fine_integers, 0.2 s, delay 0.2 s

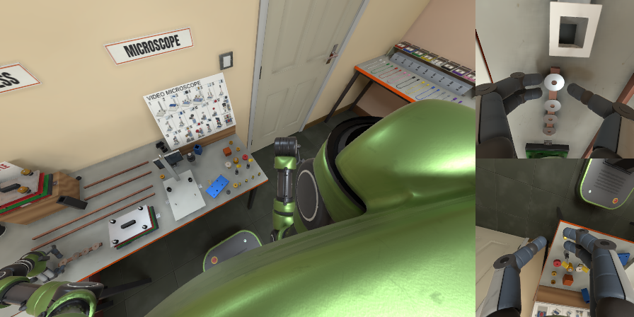R 328 -414 187, 0 0 -100, -37 93 0, 26, tips 0 -22 145, 12 21 147, -12 21 146. L 458 678 17, 0 0 -100, 100 -1 0, 34, tips 0 26 130, 12 -25 131, -12 -25 130. Base. Camera 92 -32 879, 46 -26 -85, -49 -87 0
32765,-41359,18727,-5966,30836,4,2585,0,-2187,14543,1152,2103,14689,-1151,2114,14647,45825,67813,1658,22310,22095,-30,3378,0,2623,12969,1151,-2472,13081,-1151,-2457,13018,0,0,0

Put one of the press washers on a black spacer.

32759,-41372,18726,-5965,30830,19,2582,0,-2181,14547,1151,2173,14612,-1152,2104,14652,45829,67805,661,22319,22094,-28,3432,0,2670,12936,1152,-2541,13102,-1151,-2487,13029,-5,-3,-1
